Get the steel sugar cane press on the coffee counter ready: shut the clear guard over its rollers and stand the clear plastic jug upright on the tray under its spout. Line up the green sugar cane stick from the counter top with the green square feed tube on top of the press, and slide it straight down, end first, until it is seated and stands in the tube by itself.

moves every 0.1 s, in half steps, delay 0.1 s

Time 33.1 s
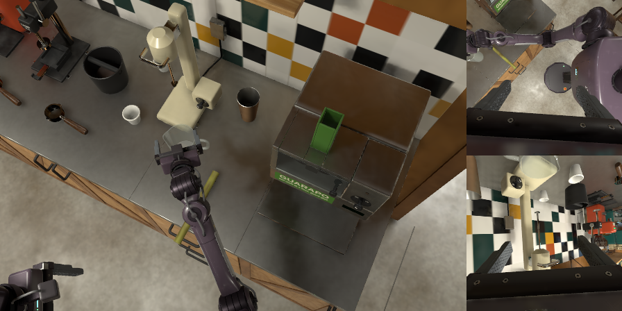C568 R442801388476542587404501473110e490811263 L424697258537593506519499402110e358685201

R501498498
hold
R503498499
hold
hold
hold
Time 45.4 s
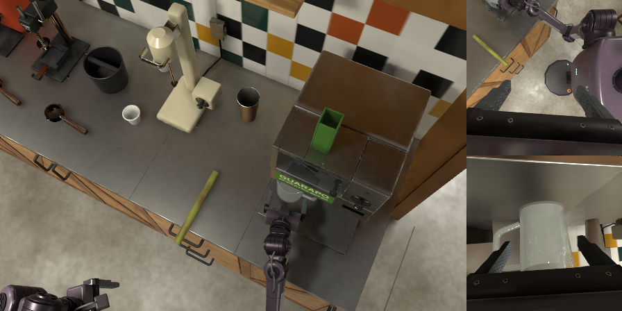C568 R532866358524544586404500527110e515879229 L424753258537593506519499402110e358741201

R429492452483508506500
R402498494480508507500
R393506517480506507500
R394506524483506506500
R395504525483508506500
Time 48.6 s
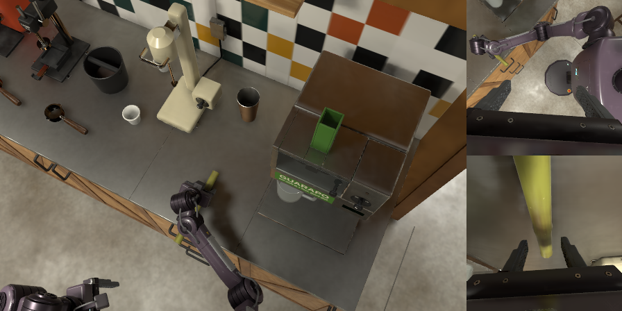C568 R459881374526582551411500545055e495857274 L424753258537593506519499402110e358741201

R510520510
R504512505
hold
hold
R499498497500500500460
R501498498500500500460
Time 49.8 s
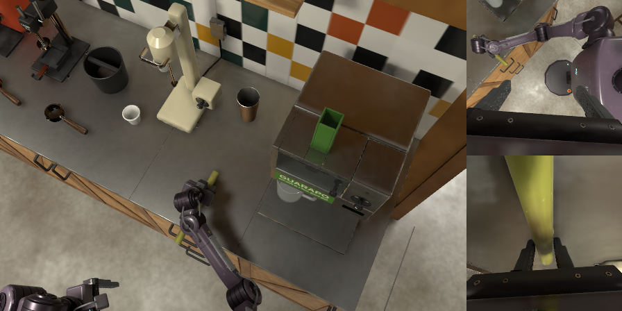C568 R460885376526582551411500545030e494857274 L424753258537593506519499402110e358741201

hold
hold
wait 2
R499474497
R501446498
R505422499501500498500
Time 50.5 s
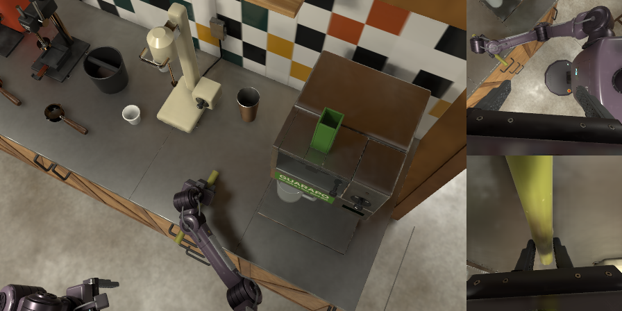C568 R460882377526582552411500545029e494857274 L424753258537593506519499402110e358741201

R510410499504500498500
R519400504512500495500
R530394508518500492500
R536392509521500491500
R536392509521498491500
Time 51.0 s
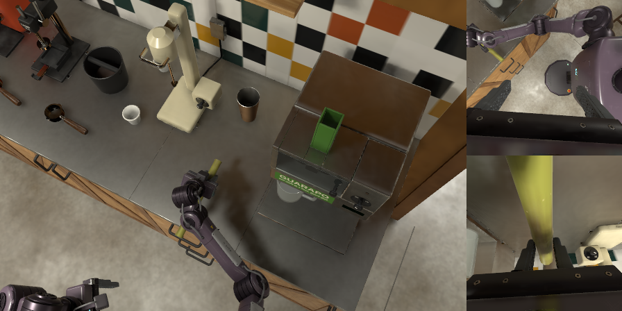C568 R466856378530574560411499545029e500850279 L424753258537593506519499402110e358741201

R536394509519498490500
R536392509521500491500
R534392508521500491500
R535392507521498491500
R535392507521498491500
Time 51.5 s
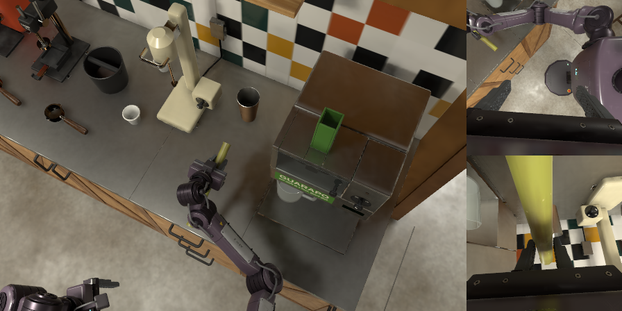C568 R476827382535557574410498543029e510841283 L424753258537593506519499402110e358741201

R535392507521498491500
R534390508522498490500
R533390507522500490500
R532392505521500491500
R533392503521498491500
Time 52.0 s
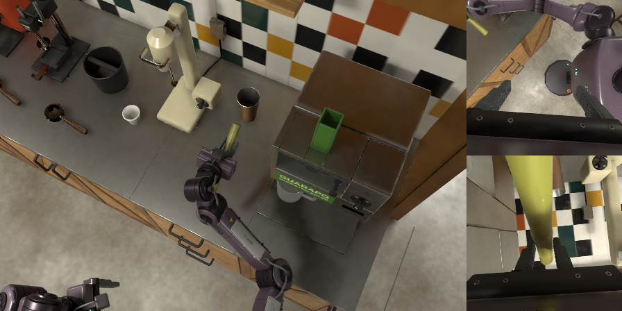C568 R486798385538537585409498542029e517830286 L424753258537593506519499402110e358741201

R534390501521498491500
R532390500521498491500
R532388497522498490500
R528388495522498490500
R529388494522500490500
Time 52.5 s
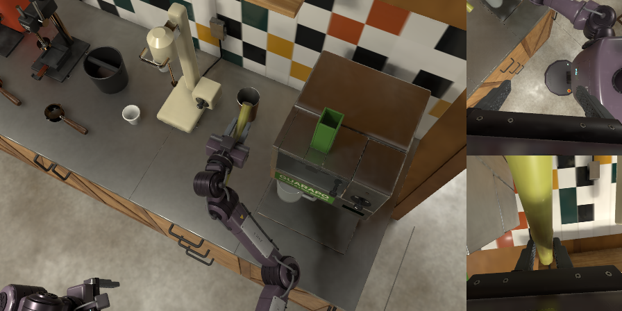C568 R495768386539515591408498539029e521820287 L424753258537593506519499402110e358741201

R527390493521498491500
R527390490521498491500e505460499
R526388487522498490500e509456496
R527388486522498490500
R525388485523498492500
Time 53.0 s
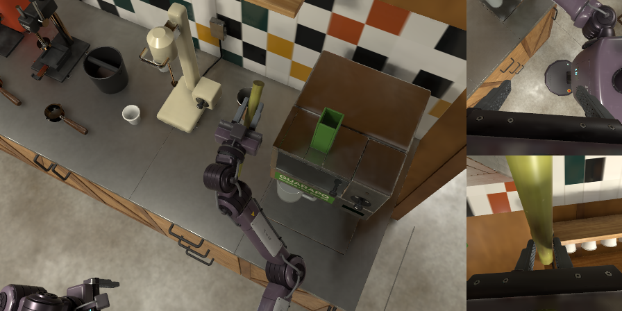C568 R503738385538493592408498538029e524808287 L424753258537593506519499402110e358741201

R522390483523498492500
R521390480522498490500
R522388478522498490500
R523388476522498490500
R523390476522498490500
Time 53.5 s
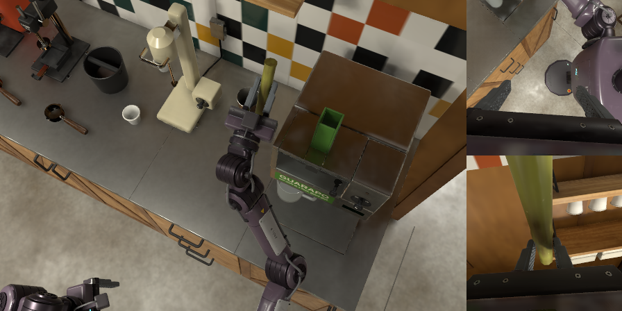C568 R510708381535470589407498536029e523797287 L424753258537593506519499402110e358741201

R524390475522498490500
R527392474524498491500
R536398474524498491500e494452487
R552412475522500490500
R566430474518500492500
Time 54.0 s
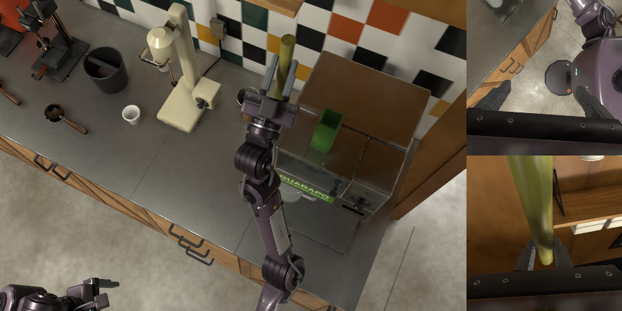C568 R519679375530449581406500534029e520784285 L424753258537593506519499402110e358741201

R575456479512498495500
R580476482
R582494485
R577504487
R560508488
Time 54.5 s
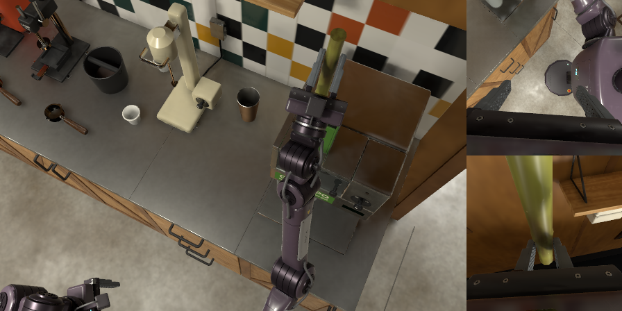C568 R542671372528443577406500534029e525779280 L425753258537593506519499402110e358741201

R537506492
R517500494
hold
hold
hold
